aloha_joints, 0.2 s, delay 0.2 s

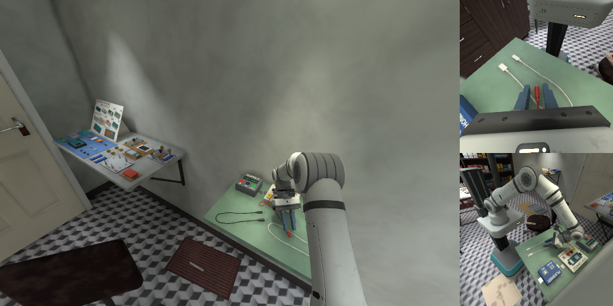R joints -12 51 84 -8 89 -10, 524 73 43, -65 -29 -70, -42 91 1, 25. Torso joints 492. Base. Camera 8 191 696, 82 23 -53, 28 -96 1
[-0.206, 0.891, 1.466, -0.144, 1.561, -0.170, 0.23, 0.492, 0.000, 0.000, 0.000]

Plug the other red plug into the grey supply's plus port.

[-0.207, 0.896, 1.478, -0.145, 1.543, -0.164, 0.20, 0.492, 0.000, 0.000, 0.000]
